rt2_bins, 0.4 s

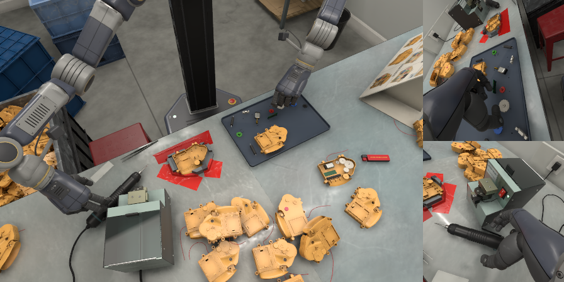R 562 -434 83, -23 20 -95, 85 51 -10, 60, tips 15 10 124, 23 84 125, 6 85 125, -10 40 66, -21 39 60. L 399 182 40, 0 -1 -100, -55 84 -1, 18, tips 16 -24 106, 17 -71 108, 6 -44 74, -10 -41 66, -21 -39 60. Base. Camera 883 -178 738, -50 11 -86, 28 96 -4

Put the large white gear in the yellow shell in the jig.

0 128 128 128 128 128 128 94 128 128 128 128 128 128 128 128 128 128 128 128 128 128 128 127 133 125 127 128 126 206 128 128 128 128 128 128 128 128 128 128 128 128 128 128 128 128 128 128
